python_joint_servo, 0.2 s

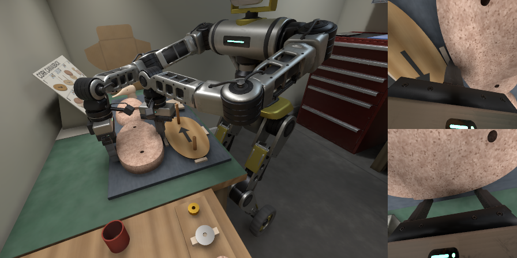R joints 73 8 -67 48 -115 94 -129, 578 -93 837, -1 0 -100, 26 96 0, 100. L joints 73 4 -82 83 -108 93 116, 418 -57 838, 1 -1 -100, 62 -78 1, 0. Torso joints 363. Base. Camera 629 454 1197, -48 -69 -54, -80 60 -6
right.servo_j([1.279, 0.146, -1.177, 0.841, -2.007, 1.637, -2.248])
right.gripper.move(0.100)
left.servo_j([1.275, 0.068, -1.439, 1.455, -1.885, 1.631, 2.029])
left.gripper.move(0.000)
torso.move(0.363)
base.move(0.000, 0.000, 0.000)

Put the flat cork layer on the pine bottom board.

right.servo_j([1.275, 0.141, -1.176, 0.846, -1.991, 1.655, -2.252])
right.gripper.move(0.099)
left.servo_j([1.282, 0.070, -1.436, 1.447, -1.904, 1.620, 2.026])
